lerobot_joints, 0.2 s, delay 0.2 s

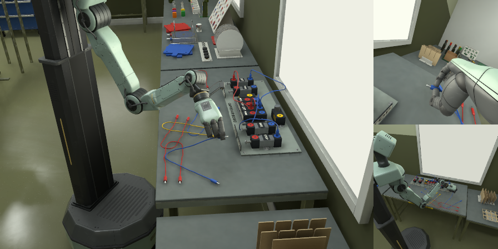R joints 3 22 103 -30 -82 49, 720 -123 110, 32 -5 -95, 54 -81 22, 0, tips 22 42 129, 26 65 131, 8 54 76, -13 51 68. Torso joints 601. Base. Camera 1178 -1266 906, -40 76 -51, 89 45 -4
{"j1.pos": 2.8, "j2.pos": 21.7, "j3.pos": 103.3, "j4.pos": -30.2, "j5.pos": -82.4, "j6.pos": 49.1, "grip.pos": 0, "thumb_x.pos": 22.0, "thumb_y.pos": 42.0, "thumb_z.pos": 128.6, "index_x.pos": 25.7, "index_y.pos": 65.5, "index_z.pos": 131.3, "middle_x.pos": 7.9, "middle_y.pos": 53.8, "middle_z.pos": 76.3, "ring_x.pos": -13.4, "ring_y.pos": 51.4, "ring_z.pos": 68.1, "t1.pos": 600.7, "forward.pos": 0.0, "left.pos": 0.0, "turn_left.pos": 0.0}

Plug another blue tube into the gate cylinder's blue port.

{"j1.pos": -3.6, "j2.pos": 16.7, "j3.pos": 112.7, "j4.pos": -27.5, "j5.pos": -73.8, "j6.pos": 24.0, "grip.pos": 0, "thumb_x.pos": 25.0, "thumb_y.pos": 58.0, "thumb_z.pos": 120.6, "index_x.pos": 27.7, "index_y.pos": 49.5, "index_z.pos": 121.3, "middle_x.pos": 7.8, "middle_y.pos": 53.9, "middle_z.pos": 76.8, "ring_x.pos": -13.4, "ring_y.pos": 52.1, "ring_z.pos": 67.6, "t1.pos": 600.7, "forward.pos": 0.0, "left.pos": 0.0, "turn_left.pos": 0.0}
